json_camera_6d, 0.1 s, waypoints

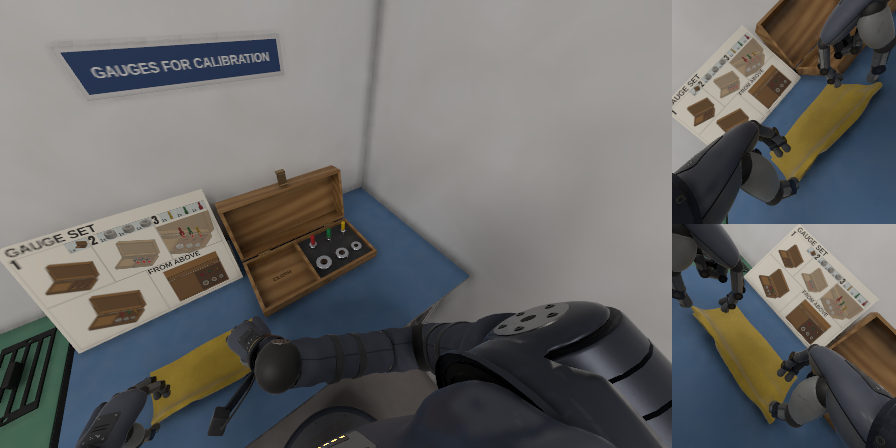R -204 303 528, -12 65 76, -78 -53 33, 37, tips 15 21 125, 24 73 126, 6 73 125, -10 40 66, -21 39 59. L -360 377 451, -5 61 79, 22 78 -59, 38, tips 15 -21 124, 24 -73 125, 6 -74 126, -10 -40 66, -21 -39 60. Base. Camera 645, 0 -71 -70
{"right": {"position": [-0.204, 0.303, 0.528], "rotation": [-0.609, 0.555, -0.567, -0.785, -0.525, 0.329], "gripper": 0.037, "thumb": [0.015, 0.021, 0.125], "index": [0.024, 0.073, 0.126], "middle": [0.006, 0.073, 0.125], "ring": [-0.010, 0.040, 0.066], "little": [-0.021, 0.039, 0.059]}, "left": {"position": [-0.360, 0.377, 0.451], "rotation": [0.975, -0.141, 0.173, 0.217, 0.780, -0.587], "gripper": 0.038, "thumb": [0.015, -0.021, 0.124], "index": [0.024, -0.073, 0.125], "middle": [0.006, -0.074, 0.126], "ring": [-0.010, -0.040, 0.066], "little": [-0.021, -0.039, 0.060]}, "base": [0.000, 0.000, 0.000]}

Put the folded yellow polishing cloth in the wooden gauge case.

{"right": {"position": [-0.231, 0.297, 0.537], "rotation": [-0.435, 0.615, -0.657, -0.892, -0.392, 0.224], "gripper": 0.050, "thumb": [0.015, 0.014, 0.125], "index": [0.024, 0.080, 0.126], "middle": [0.006, 0.079, 0.125], "ring": [-0.010, 0.040, 0.065], "little": [-0.021, 0.039, 0.059]}, "left": {"position": [-0.345, 0.370, 0.460], "rotation": [0.998, 0.029, 0.060, 0.015, 0.780, -0.626], "gripper": 0.050, "thumb": [0.015, -0.014, 0.124], "index": [0.024, -0.079, 0.125], "middle": [0.006, -0.079, 0.125], "ring": [-0.010, -0.040, 0.066], "little": [-0.021, -0.039, 0.059]}, "base": [0.000, 0.000, -0.001]}
